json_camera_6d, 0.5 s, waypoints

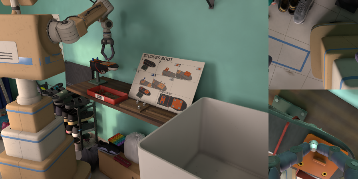R -188 -226 1511, -1 94 35, 97 9 -23, 8, tips 0 -12 145, 0 12 145. L -743 9 1518, 0 94 35, 97 9 -24, 126, tips 0 75 146, 0 -74 147. Base. Camera 1269, 0 -94 -35
{"right": {"position": [-0.188, -0.226, 1.511], "rotation": [0.249, -0.336, 0.908, 0.968, 0.092, -0.232], "gripper": 0.008, "thumb": [0.000, -0.012, 0.145], "index": [0.000, 0.012, 0.145]}, "left": {"position": [-0.743, 0.009, 1.518], "rotation": [0.255, -0.336, 0.907, 0.967, 0.092, -0.238], "gripper": 0.126, "thumb": [0.000, 0.075, 0.146], "index": [0.000, -0.074, 0.147]}, "base": [0.000, 0.000, 0.000]}

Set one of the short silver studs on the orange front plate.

{"right": {"position": [-0.189, -0.217, 1.513], "rotation": [0.249, -0.336, 0.908, 0.968, 0.092, -0.232], "gripper": 0.000, "thumb": [0.000, 0.007, 0.136], "index": [0.000, -0.016, 0.130]}, "left": {"position": [-0.743, 0.009, 1.518], "rotation": [0.255, -0.337, 0.906, 0.967, 0.092, -0.238], "gripper": 0.126, "thumb": [0.000, 0.075, 0.146], "index": [0.000, -0.074, 0.147]}, "base": [0.000, 0.001, 0.001]}
